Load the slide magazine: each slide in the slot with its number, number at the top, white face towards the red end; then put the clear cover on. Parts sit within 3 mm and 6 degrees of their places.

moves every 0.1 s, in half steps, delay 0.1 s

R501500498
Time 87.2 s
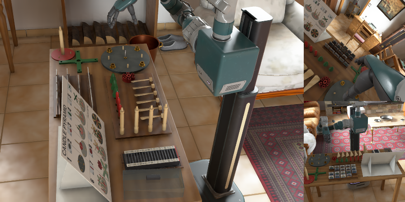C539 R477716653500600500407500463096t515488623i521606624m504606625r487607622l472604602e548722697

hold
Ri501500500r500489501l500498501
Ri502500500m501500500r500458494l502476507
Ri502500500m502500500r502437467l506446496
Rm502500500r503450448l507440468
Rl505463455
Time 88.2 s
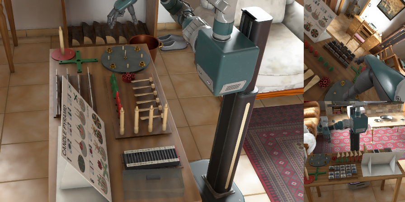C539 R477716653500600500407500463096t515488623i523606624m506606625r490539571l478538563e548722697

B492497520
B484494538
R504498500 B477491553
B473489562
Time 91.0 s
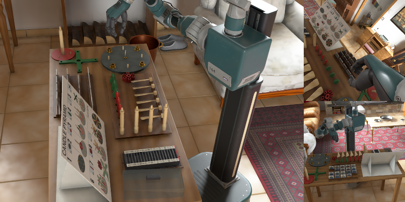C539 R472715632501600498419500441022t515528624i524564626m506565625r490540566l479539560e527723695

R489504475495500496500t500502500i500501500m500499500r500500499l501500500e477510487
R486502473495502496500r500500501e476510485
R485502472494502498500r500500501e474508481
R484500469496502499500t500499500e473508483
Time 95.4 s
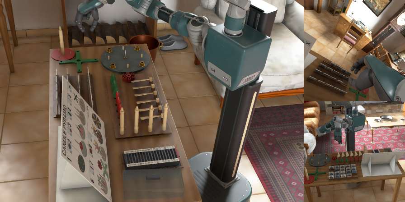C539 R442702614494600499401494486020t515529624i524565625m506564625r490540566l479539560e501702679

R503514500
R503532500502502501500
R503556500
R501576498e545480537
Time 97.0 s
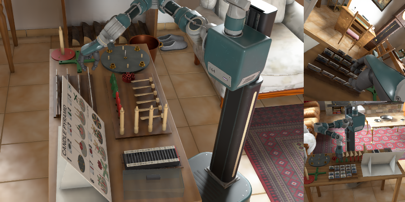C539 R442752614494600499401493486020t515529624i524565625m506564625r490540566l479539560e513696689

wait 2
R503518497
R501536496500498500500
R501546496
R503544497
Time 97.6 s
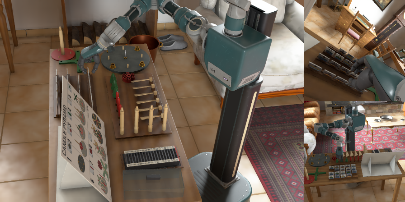C539 R442757613494600499401494485020t515529624i524565625m506564625r490540566l479539560e512697689

R504544495
R504542495500498500500
R503532497
R501520498
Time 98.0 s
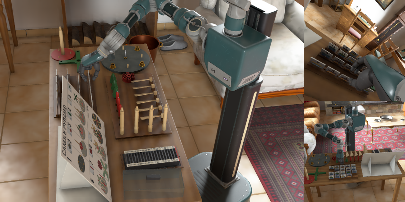C539 R442766613494600499401494485020t515529624i524565625m506564625r490540566l479539560e510699688

R501510498
hold
hold
R503498500
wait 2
R503510500t500505500i500495500m500495500
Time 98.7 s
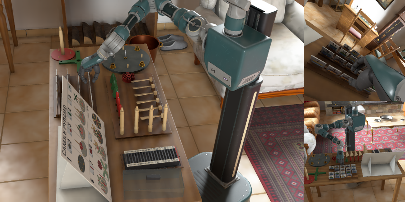C539 R442769613494600499401494485020t515529624i524565625m506564625r490540566l479539560e510699687

R503520500
R504524498t500505500i500494500m500495500
R503520500502500501500t500504500i500494500m500495500
R503514500t500504500i500494500m500495500
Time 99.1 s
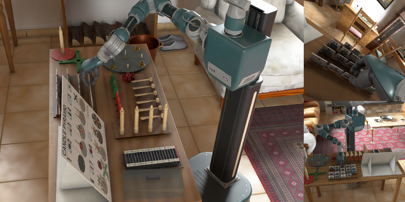C539 R442773613494600499401494485010t515534624i524559626m506559625r490540566l479539560e509700687

R501506498t500504500i500494500m500495500
Rt500504500i500494500m500495500
R503498500t500505500m500496500
R503492500t500504499i499498499m500499499
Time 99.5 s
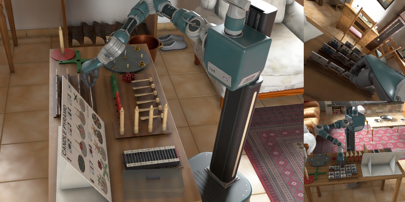C539 R442774613494600499401494485001t515538625i524553626m506553626r490540566l479539560e509701686

R503484500t501508497i498497498m500497498r500500497l500500498
R503462500t501509496i499497498m500497497l500500497
R504440498500498500500t501512496i499496498m500494498r500500497
R509418486500488500500i500497499r500500497l501500497
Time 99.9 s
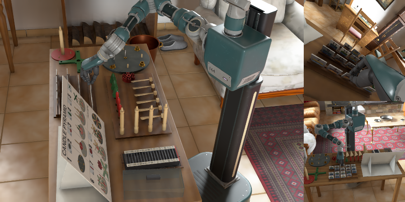C539 R442769613493600499401493485000t515537624i523550625m506553625r490540564l479539557e509700687

R515406469500476500500r500500497
R526420441500454500500
R533446416500434497500r500500497l500500498
R533466403500424497500
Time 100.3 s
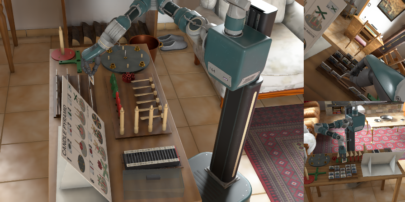C539 R446752604494600498408494461000t514537625i524549625m507552626r491540561l479539555e511697688

R530476401500422500500t502512496r500501497l500500498
R530484401500422500500
R530488401500422500500
R527492401500422500500r499501499l500501499
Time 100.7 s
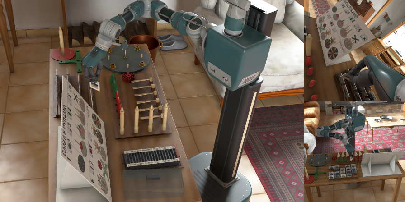C539 R452748584496600496442494418000t515537625i524550625m507552626r491540558l479539553e503705682

R529496399500422500500e438546421
R529498399498422499500e439544408
R530498401500422500500t503512497i499498499r500501499l500501499
R532500402500422500500
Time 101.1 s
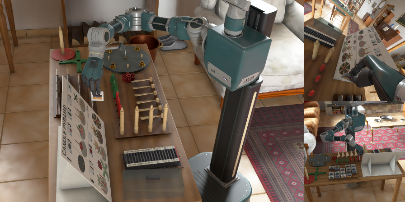C539 R457747563500600494495494400000t515538625i524550625m507552626r490541557l479540552e491715666

R533502403500422500500
R538504404500422500500i500498499r500502499l500501500
R541506404500422500500
R544506406500424500500
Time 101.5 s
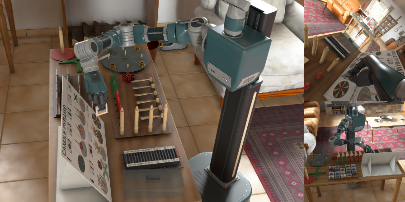C539 R464748543503600495549494413000t515538625i524550625m507552626r490543556l478542551e481723640

R547508409500424500500
R553510414502424501500e502484356
R559514413502422501500
R564516416500422500500
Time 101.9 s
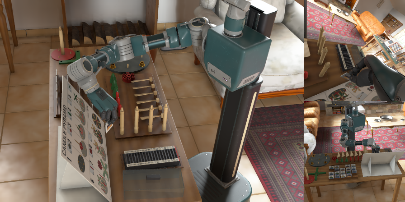C539 R474750524505600498588494452000t515537625i524550625m507552626r490543555l478542551e479722610

R568520421500424500500
R563520436499436502500e539470387
R554522451499450502500e535466417
R534520471499468502500i500499500m499494497e524476442
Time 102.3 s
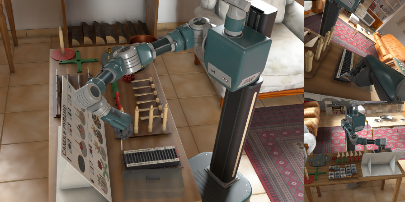C539 R487754509506600500600494501000t515537625i524550625m507552626r490543555l478542551e486718582

R521518484500480500500e519486464
R511512493e510492482
Re504492493
Rt502512496i498496498
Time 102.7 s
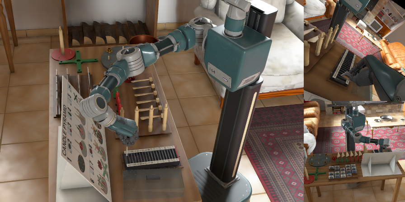C539 R490758506506600501599494513000t516538625i525552626m506552626r490543555l478542551e489714574

hold
hold
Re501494496
hold
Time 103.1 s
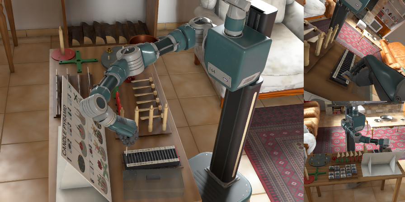C539 R490758506506600501599494513000t516539625i524553626m506552626r490543555l478542551e489714574

hold
R507512504497486500500
R511524509494474498500
R511530506497478497500
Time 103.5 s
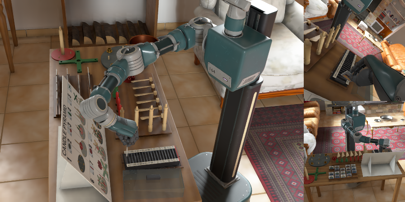C539 R491759506506600500598494520000t516539625i524553626m506552626r490543555l478542551e489713574

R506530502
R504530501
R502530501
R502534501
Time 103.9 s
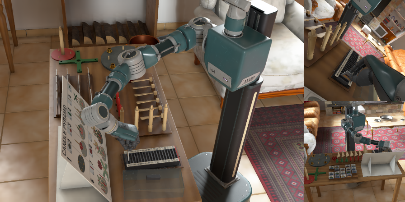C539 R492766507507600500596493526000t516539625i524553626m506552626r490543555l478542551e491716573

R503538500
R503534500t500511496
R504526501499500502500
R504514501
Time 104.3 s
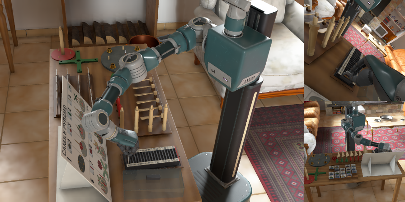C539 R491773507508600500596493526000t516539625i524553626m506552626r490543555l478542551e492720572

hold
hold
Rt501508498i499496499m499496498
R503500500t500503499i500499499m500498499
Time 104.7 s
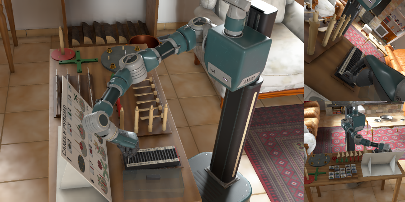C539 R492774507507600499596493526000t516539625i524553626m506552626r490543555l478542551e492721572

Rt500499500i500501500m500501500
Rt500499500m500501500
Rt500498500i500502500m500502500
R503494500t500498500i500503500m500503500
R503480500t500495500i500507500m500507500r500499501l500499501
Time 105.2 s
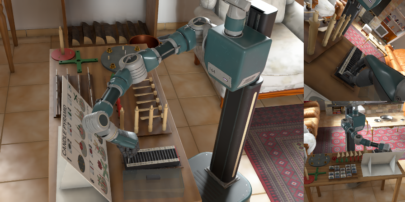C539 R491774507507600499596493526002t516537625i525555626m506554626r490543555l478542551e492721572

R503462503t500491500i499510500m500510500r500499502l500500503e492476501
R501438508500504500500t500494499i499507499r500498506l500499504
R496416517500512500500r500499504l501498506
R487402538500528500500r500498506
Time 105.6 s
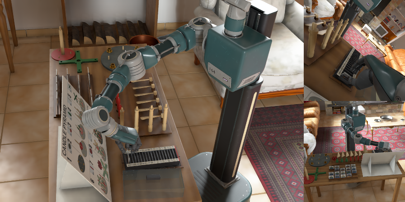C539 R491767507507600499597493525019t516530625i524564626m506563626r490542558l478541554e490717574

R476400563500544500500t499500500r500499505l500500502
R466414588500560500500l500500502e444478640
R460434605501570498500m500500499
R458454613500576497500r500500501
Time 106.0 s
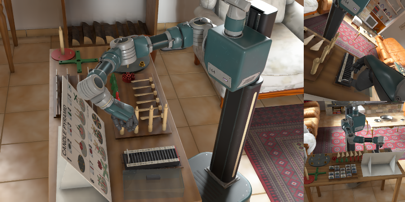C539 R486748519505600497600494496021t515529624i524565625m506565626r490540565l478540558e480712595

R458470613498578499500l501499501
R457482612500580500500e509494674
R457492612501578498500e527492668
R457498612501578498500e542486659
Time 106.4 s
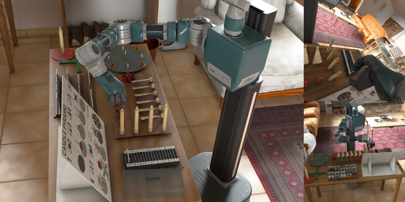C539 R477741543503600494582494444020t515529624i524565625m506565625r490540566l479539560e477711631

R455504614500578500500
R455508614500578500500
R457512615500578500500
R458516613500578500500
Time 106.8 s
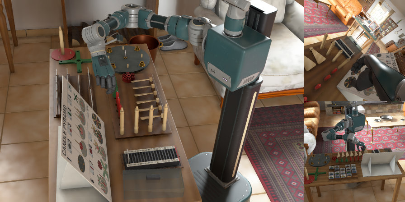C539 R467741566501600493539494408020t515529624i524565625m506565625r490540566l479539560e488708663

R457520612500578500500
R457524612500576500500
R457526615500576500500
R457530615500578500500
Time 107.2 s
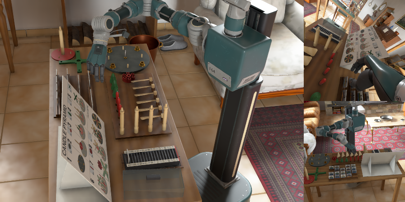C539 R457746590498600494484494402020t515529624i524565625m506565625r490540566l479539560e506702684

R457532612500578500500
R457536612500578500500
R457540612500578500500e548478524
R457544612500578500500e537486518
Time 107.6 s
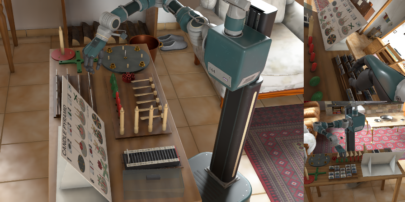C539 R447753614496600495434494425020t515529624i524565625m506565625r490540566l479539560e521695694

R458548608502576501500e522492511
R466548591502564501500e509498505
R474544569502550501500
R483536543502532501500
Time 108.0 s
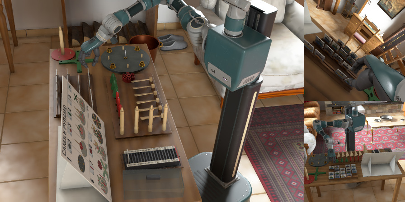C539 R438762636494600498405494469020t515529624i524565625m506565625r490540566l479539560e526693696

R492528522502518501500
R498514506
R500506500
R501500498
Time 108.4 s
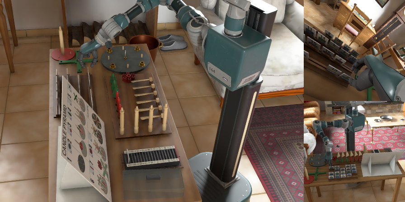C539 R436768642493600499401493484020t515529624i524565625m506565625r490540566l479539560e525694696

hold
hold
R501510498t500504500i500496500m500496500
R503520497
R503524497t500504500i500496500m500496500
